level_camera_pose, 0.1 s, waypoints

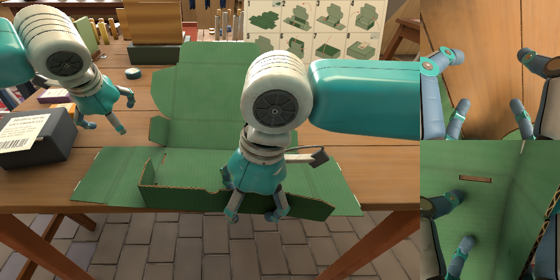R 68 321 198, 0 100 0, -68 0 -74, 73, tips 0 -46 123, 40 0 123, 0 40 123, -37 0 122. L -227 271 391, -11 86 50, -60 -45 66, 80, tips 0 48 123, 45 0 123, 0 -46 123, -46 0 123. Base. Head 0 42. Camera 335, 0 67 74, 100 0 0
R517580299500600500432500426073t500500500i500500500m500500500r500500500 L443568348489586550440455566080t500500500i500500500m500500500r500500500 B500500500 E500500

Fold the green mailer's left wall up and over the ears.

R517582299499600497432497426071t500503500r496500501 L443574348489586550440455566081t500499500i501500500m500499500r499500500 B500500501
